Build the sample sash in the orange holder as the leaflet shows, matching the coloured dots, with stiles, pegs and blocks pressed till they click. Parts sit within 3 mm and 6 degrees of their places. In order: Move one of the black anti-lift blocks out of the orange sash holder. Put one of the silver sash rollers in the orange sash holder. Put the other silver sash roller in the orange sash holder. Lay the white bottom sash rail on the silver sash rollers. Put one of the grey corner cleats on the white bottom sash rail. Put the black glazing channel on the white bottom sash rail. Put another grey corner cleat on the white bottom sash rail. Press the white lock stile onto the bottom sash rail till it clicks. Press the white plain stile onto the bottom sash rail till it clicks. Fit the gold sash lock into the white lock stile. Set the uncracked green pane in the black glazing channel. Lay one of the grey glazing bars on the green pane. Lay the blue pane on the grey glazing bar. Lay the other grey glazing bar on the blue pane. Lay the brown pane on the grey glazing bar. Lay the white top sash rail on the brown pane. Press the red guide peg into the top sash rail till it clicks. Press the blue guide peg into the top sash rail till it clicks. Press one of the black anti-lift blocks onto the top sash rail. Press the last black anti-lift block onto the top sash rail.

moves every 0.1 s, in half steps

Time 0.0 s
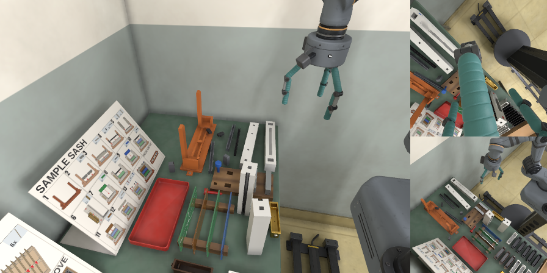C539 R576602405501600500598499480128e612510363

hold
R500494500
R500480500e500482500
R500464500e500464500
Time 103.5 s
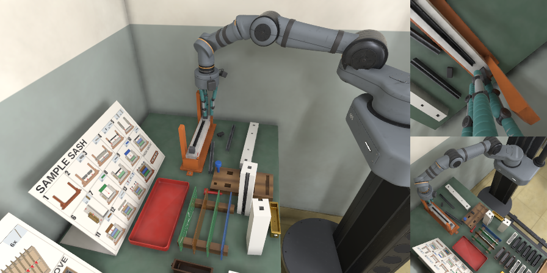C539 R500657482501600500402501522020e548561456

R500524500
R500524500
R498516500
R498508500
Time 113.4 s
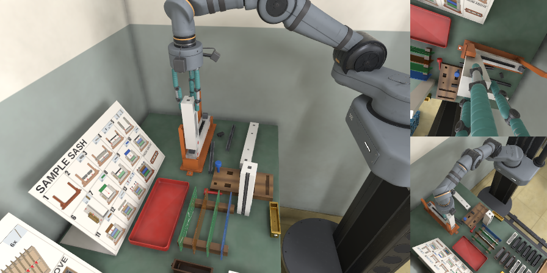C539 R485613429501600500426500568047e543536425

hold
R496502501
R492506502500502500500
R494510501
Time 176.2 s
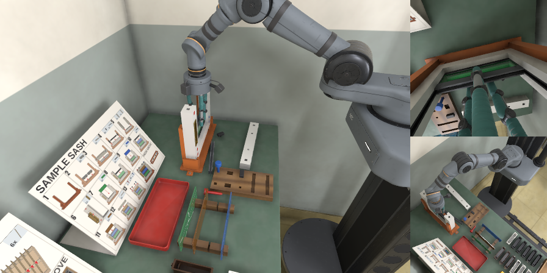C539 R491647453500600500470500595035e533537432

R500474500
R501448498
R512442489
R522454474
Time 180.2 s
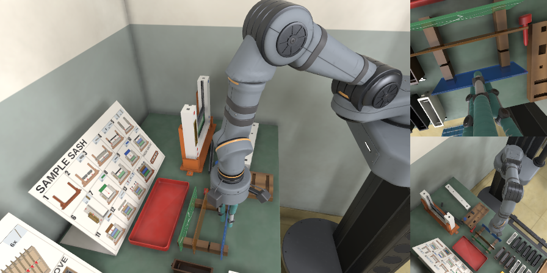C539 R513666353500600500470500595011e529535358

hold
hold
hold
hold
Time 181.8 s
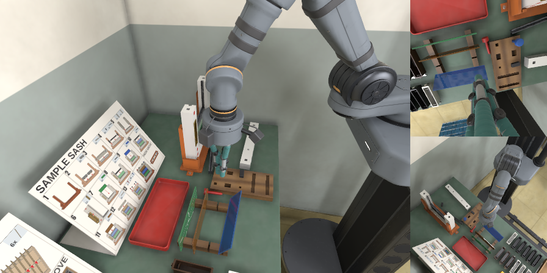C539 R509635373500600499470501595002e544513376

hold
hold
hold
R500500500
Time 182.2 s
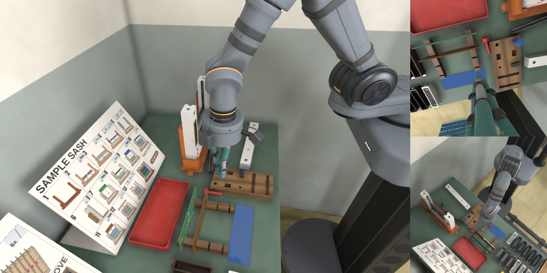C539 R509636372500600500470500595002e544514376

hold
R501502498500500500540
R511520487500500500540
R522544474500500500540
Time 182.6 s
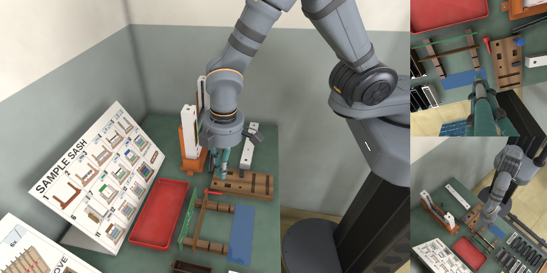C539 R510637371500600500470500595007e543514375

R531564461500500500540
R540576453500502500540
R543582450500502500540
R543580450500500500540
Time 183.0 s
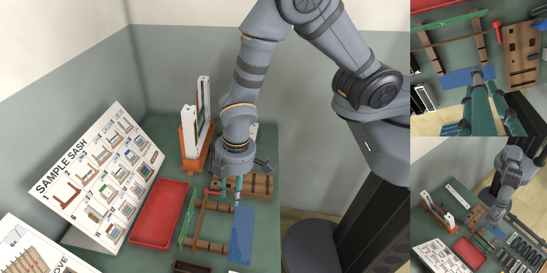C539 R518653362501600500471500596042e536523365

R541578450500500500540
R540576453500500500540
R531562461500500500540
R524544471500500500540
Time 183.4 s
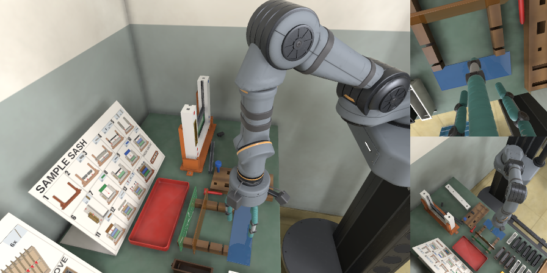C539 R526669352501600501471500596078e530536353

R513524484498502500535
hold
hold
hold
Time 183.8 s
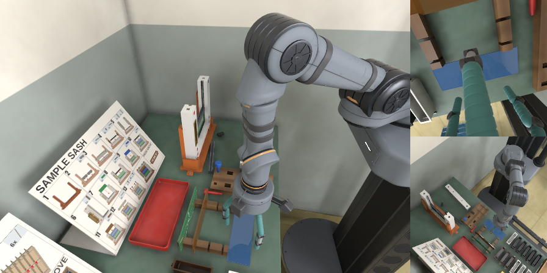C539 R528672350501600500471500596112e529539351

R500500500
hold
R500502500
R502514500502498500500
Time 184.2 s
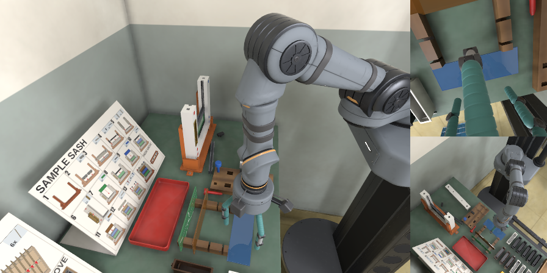C539 R528673350501600500471500596112e529539351

R502528500
R501534498
R500532498
R500520500
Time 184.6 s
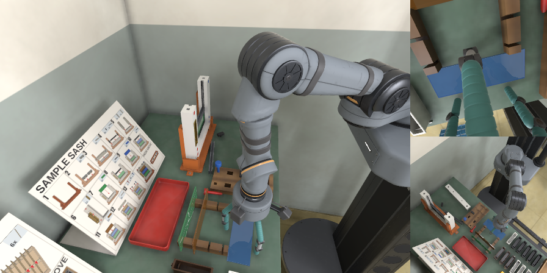C539 R528680350501600501471500596112e527545349

hold
hold
R500500500500500502460
R500500500500500502460
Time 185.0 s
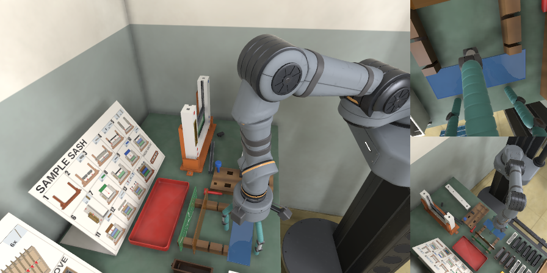C539 R528680350500600501471499596110e527546349

R500500500500500500460
R500500500500500500460
R500500500500500500460
R500502502500500500460
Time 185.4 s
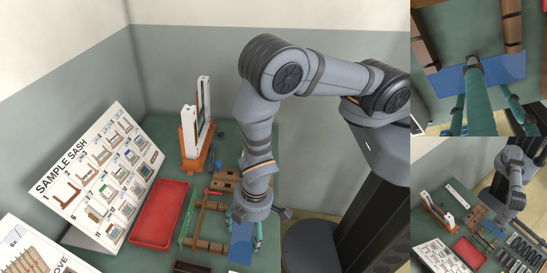C539 R528679350500600500470500596091e527546349

R500504502500500500490
R500504500500500500490
R500504500500500500490
hold
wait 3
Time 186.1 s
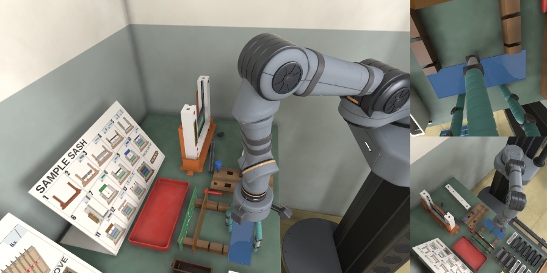C539 R528679350500600500470500596091e527546349

R502482500
R504462499
R506450499
R502450501
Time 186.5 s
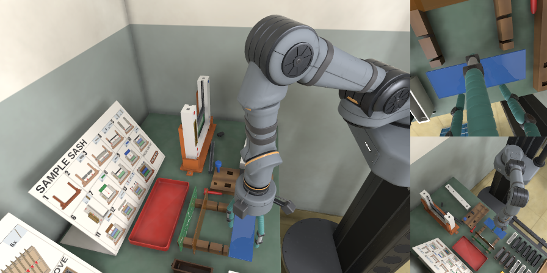C539 R529671350500600500470500595090e529539349

R481464505
R457482509
R443494510
R443502510500498500500
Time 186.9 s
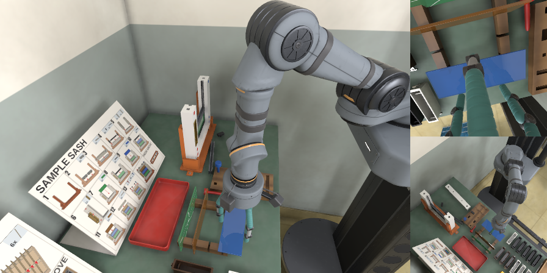C539 R520668352501600500470500595090e530535354

R459516508
R478526503
R490520501
hold
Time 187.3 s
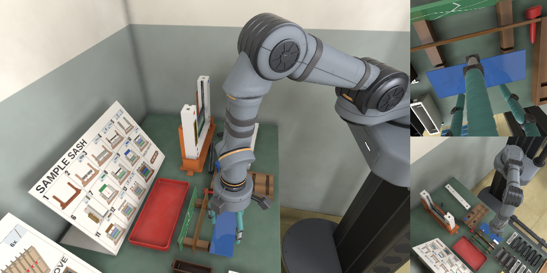C539 R515672352501600500470500595090e527540355

hold
hold
R500502500
R500506500
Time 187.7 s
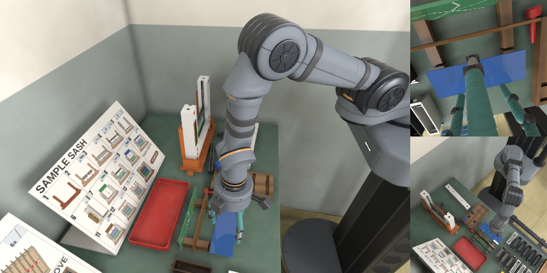C539 R516672352501600500470500595090e527540355

R500506500
R500506500
hold
R500502500500500500513
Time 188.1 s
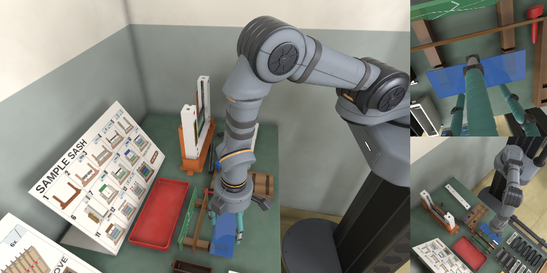C539 R516673352500600500470500595091e527541355

hold
hold
hold
hold
hold
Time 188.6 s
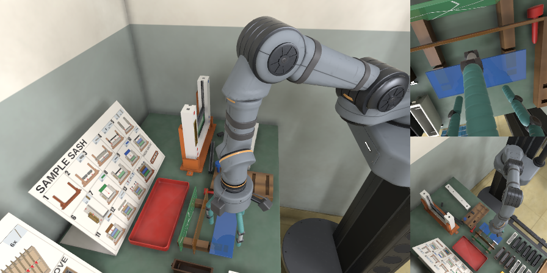C539 R516673352500600500470500595104e526541355

R502472500500498500500
R501444498
R503444497497496505500
R507460494496492507500
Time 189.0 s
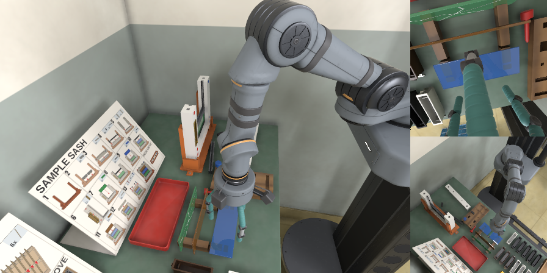C539 R516665352499600500468500595104e530533356

R506468492496490509500
R504470493496492509500e523470511
R508466492495490512460e533470523
R513458493493486514460e544464528
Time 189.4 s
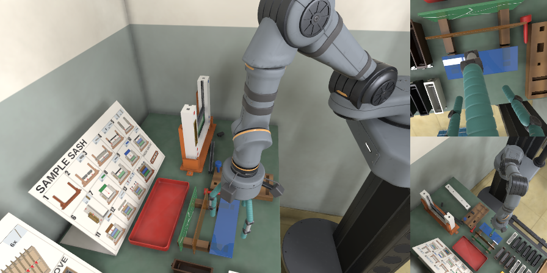C539 R517658350491600497461500592103e536526358

R514450488492484517460e552458526
R516444482493482520460e562456524
R517434479494480524460e572450523
R518426481495476528460e575446520
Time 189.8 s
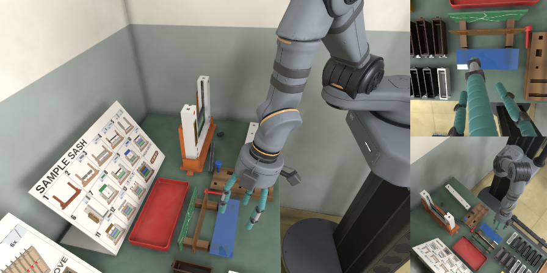C539 R520646347476596490450497586071e549516363

R520422481499476529460e585450526
R521424478503476528460e592458539
R523426478505476528468e590466545
R520446482509478527500e568484524
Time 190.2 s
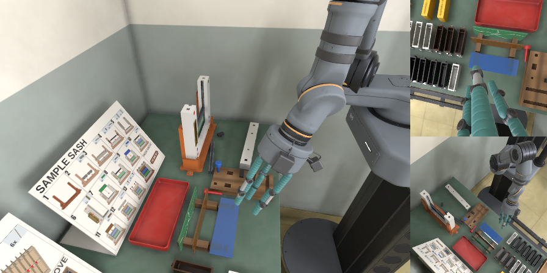C539 R524629344457589485437483576035e568507371

R515480488515480527500e542504487
R508522490521480526500e519534452
R500554494525482525500
R498572499526484522500
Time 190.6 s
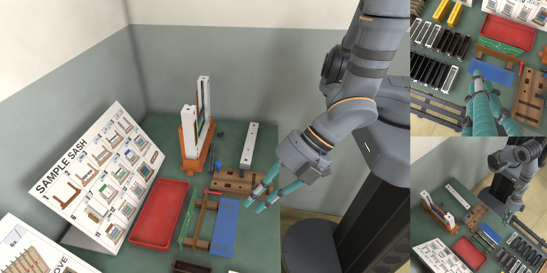C539 R526631342443581489432460562021e574513362

R500578498526486522500
R500578500528488522500
R500576502530488519500
R500572502533490516500
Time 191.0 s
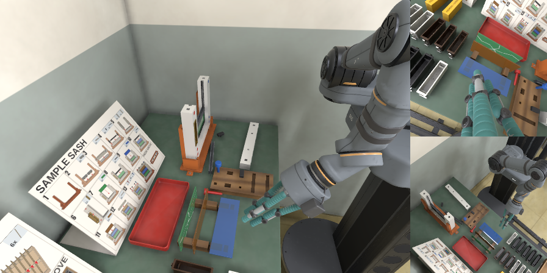C539 R525648342431572499435438544021e576535338

R500570500534492514500
R500568500534494514500
R500566502534494514500
R500560502530494513500
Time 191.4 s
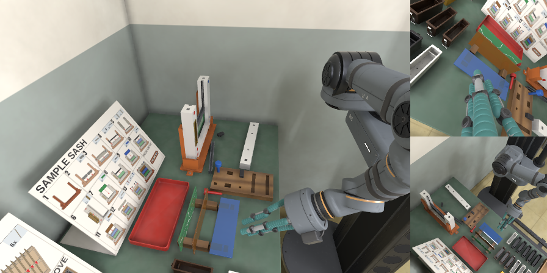C539 R525662343423562513441422523021e581558320

R502546500523496509500
R502530500514498505500
R500512500506498500500
Re503494543
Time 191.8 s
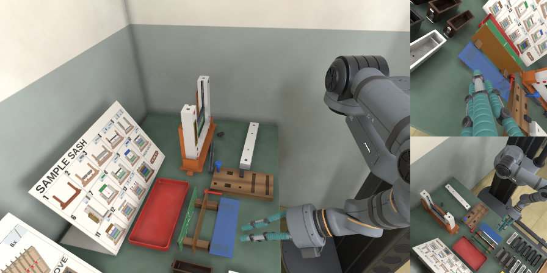C539 R525669343419556518445417511021e584570313

R500500500e503490545
Re505492544
hold
hold
R481506505500500502505
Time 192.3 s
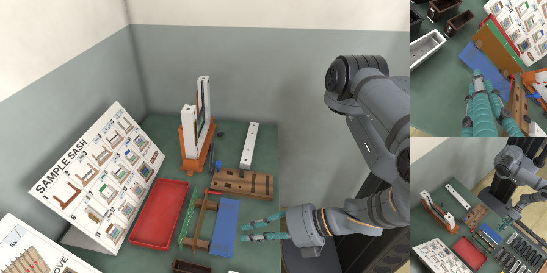C539 R525669343420557518444418511021e584569314

R463510509501500504500
R464514511
R473514507
R478514503
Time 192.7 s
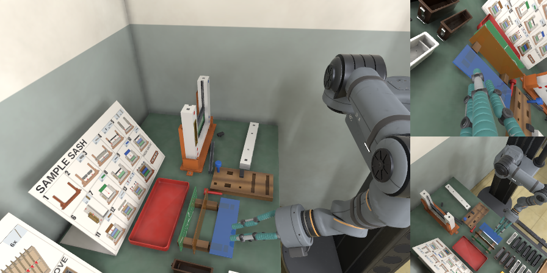C539 R518672345419556519446417511026e576573316

R478512503
R486508503
hold
R500502500
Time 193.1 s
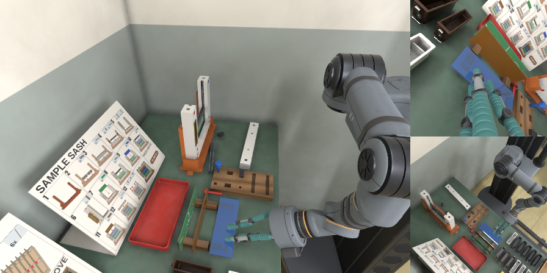C539 R515673345419555518446417511026e573574317

R500502500500500500473
hold
hold
hold
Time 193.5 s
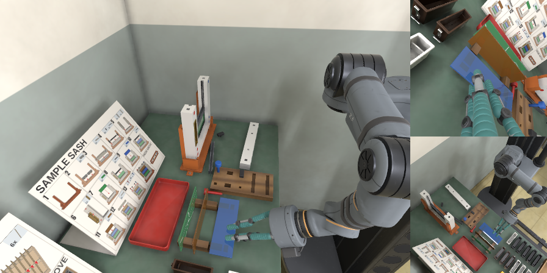C539 R515673346419555519446416511022e573575317

hold
hold
hold
hold
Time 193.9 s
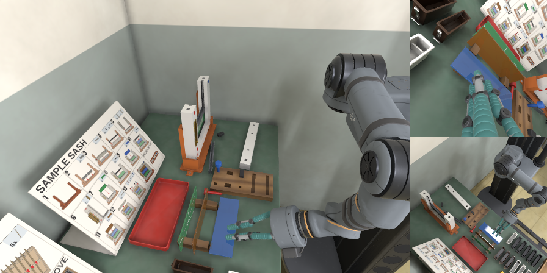C539 R515672346418553519448415510019e574575317

R500498498
R500490498
R500486498
R501486498
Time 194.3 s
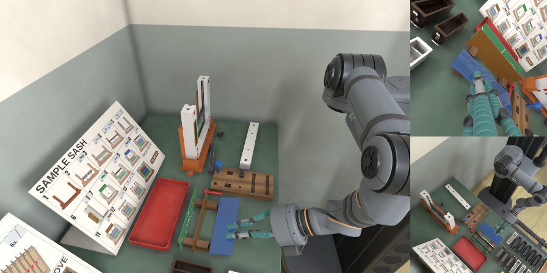C539 R515670346418554519447416511015e573572317

R501484498
R502482500
R502482500
R502484500
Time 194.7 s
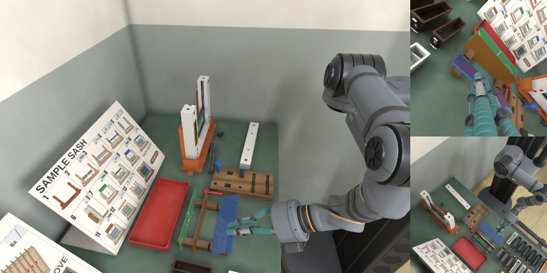C539 R515666345418555519446416511009e573568318

hold
R500496500
hold
hold
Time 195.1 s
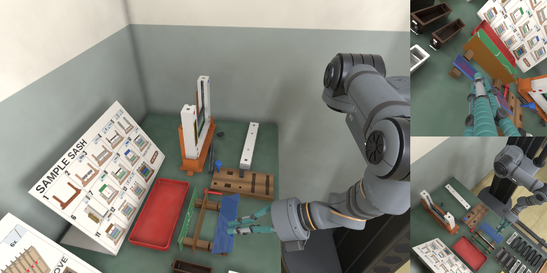C539 R515665345419556518446417511009e573566318

R500470500
R500440502500500500500
R498428515495498495500
R492432533489496490500
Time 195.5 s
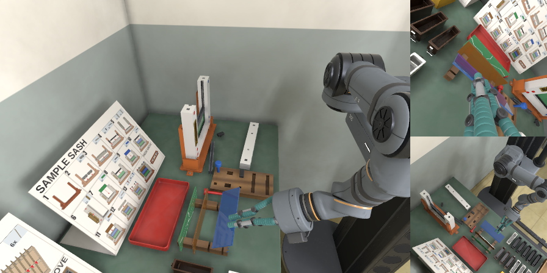C539 R515655346420558517444418512009e572554321

R483438554482494484500e459396624
R478442569476492479500e454388677
R478442578473490476500e458388709
R480440577475488473500e477394718
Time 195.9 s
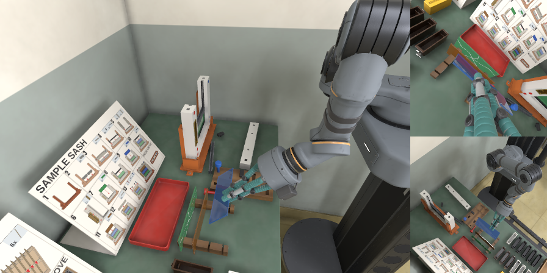C539 R512642359429571502431430522009e563531355

R478436578479490472500e502400720
R475434581482492471500e529414703
R474430585488492468500
R473430589492492467500
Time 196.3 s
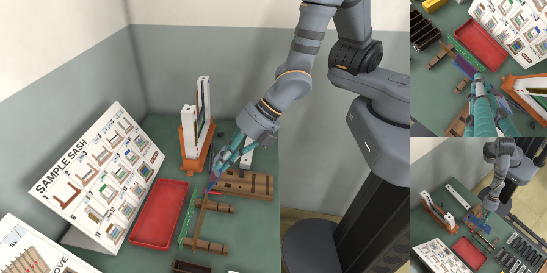C539 R508629376447584488417451525009e566512396

R471430588496494468500
R473432587498496469500
R475432587503498470500
R473432589509500469500
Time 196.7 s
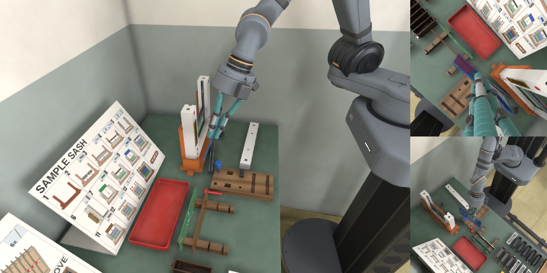C539 R503614395469594484406473523009e570506413

R472432592516500467500
R474436591519500468500
R474440591517500471500
R471446596516502475500
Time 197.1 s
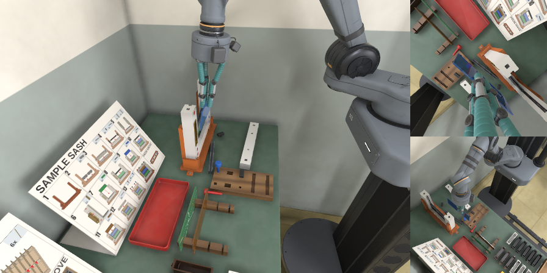C539 R498600415493600495402494521009e560509415

R466464601512502483500
R464484604508500490500
R464496604
R466504595
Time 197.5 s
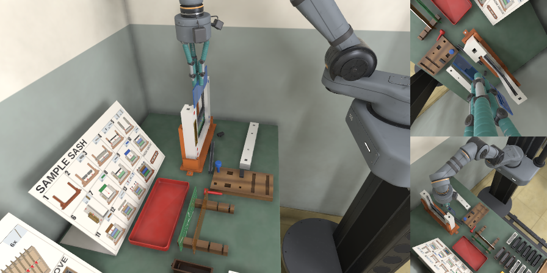C539 R491594436502600500402502522009e547518422

R476516570
R486522541
R492514517
R497504505
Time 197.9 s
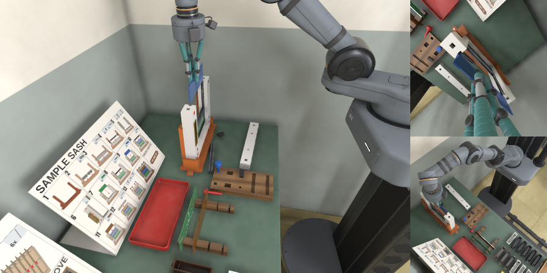C539 R487598447502600500402502521009e542525428

hold
hold
R498508499
R497516497501500498500
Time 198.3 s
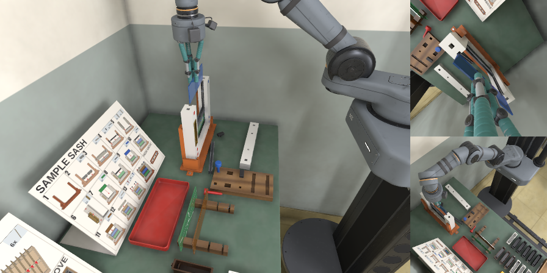C539 R487599447502600501402502521009e542525428

R498522499
R498524499
R500528500
R500536500
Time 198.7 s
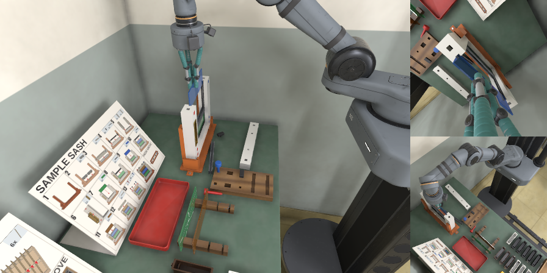C539 R487604447503600501402503521009e541526428

R500552500
R500566500
R500574500
R498574500
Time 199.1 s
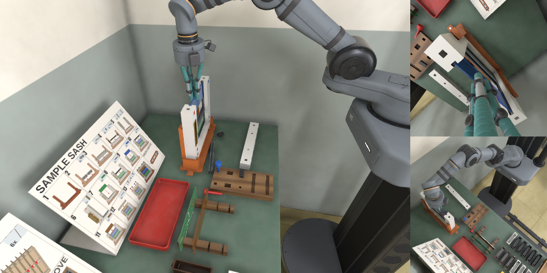C539 R487618447503600501402503521009e540529429

R498562500
R498548500
R498526500
hold
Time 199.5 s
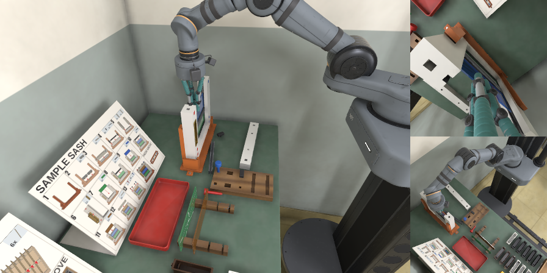C539 R487628447503600501402503521009e538533430

hold
R498506500
R498512500499500502500
R498514500
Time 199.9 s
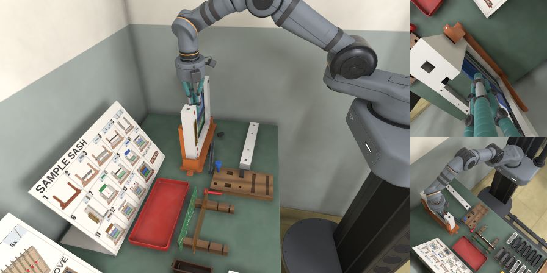C539 R487630447502600501402502521009e538533430

R498512499
R498514499
R498514500
hold
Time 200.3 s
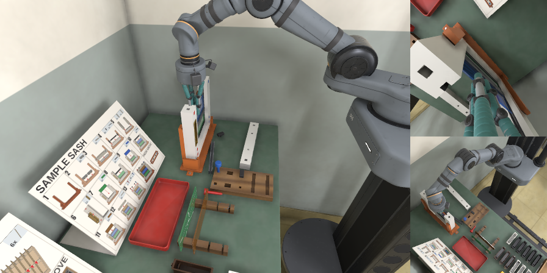C539 R487632446502600502402502521009e537534430

R499508502
hold
hold
hold
R499508504
R499508502
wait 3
R499508504
R499508502
hold
R496508501
hold
R498508499
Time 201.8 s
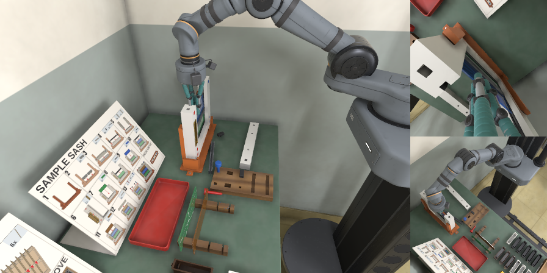C539 R487632446502600501402502521009e537534430

R500508498
R500508500
hold
R500508502
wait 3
R498508500
hold
